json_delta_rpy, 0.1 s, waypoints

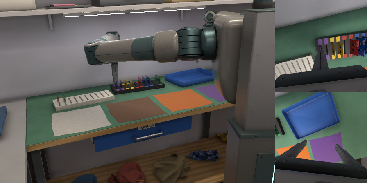R 669 29 160, 0 0 -100, 0 -100 0, 128. L 603 593 66, 0 0 -100, 34 -94 0, 1. Base. Camera -877 389 534, 94 5 -34, 4 -100 -4

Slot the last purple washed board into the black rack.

{"right": {"position": {"x": -0.1, "y": 0.0, "z": 0.1}, "rotation": {"roll": 0.1, "pitch": 0.0, "yaw": 0.0}}, "left": {"position": {"x": 0.3, "y": 0.4, "z": -5.1}}}
